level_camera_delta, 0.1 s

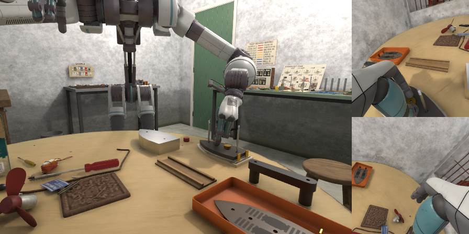R -310 -132 563, 0 100 0, 25 0 -97, 119, tips 21 -14 152, 30 130 154, 6 130 155. L 153 237 720, -25 97 3, 10 0 99, 7, tips 23 -39 153, 24 -77 154, 9 -55 83. Base. Camera 291, 0 21 98, 100 0 0

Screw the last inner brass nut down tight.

R500500500500500500500i500500500m500500500 L501500498500531501493t500491498i501508498m500500497 B500500500
